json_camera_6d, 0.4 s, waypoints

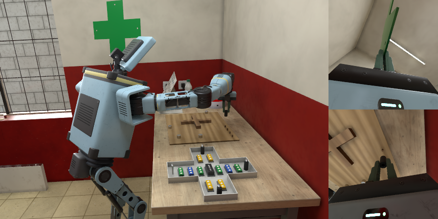R 396 6 1520, 4 95 31, 99 1 -16, 18. L -319 -415 1782, -2 -97 -25, -32 24 -92, 4. Base. Camera 635, -5 -95 -32
{"right": {"position": [0.396, 0.006, 1.520], "rotation": [0.159, -0.316, 0.935, 0.986, 0.009, -0.164], "gripper": 0.018}, "left": {"position": [-0.319, -0.415, 1.782], "rotation": [-0.946, -0.065, 0.318, -0.324, 0.239, -0.915], "gripper": 0.004}, "base": [0.000, 0.000, 0.000]}

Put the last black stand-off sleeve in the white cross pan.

{"right": {"position": [0.396, 0.006, 1.519], "rotation": [0.159, -0.319, 0.934, 0.986, 0.010, -0.165], "gripper": 0.000}, "left": {"position": [-0.319, -0.416, 1.780], "rotation": [-0.946, -0.069, 0.316, -0.323, 0.243, -0.915], "gripper": 0.000}, "base": [-0.021, -0.023, 0.004]}
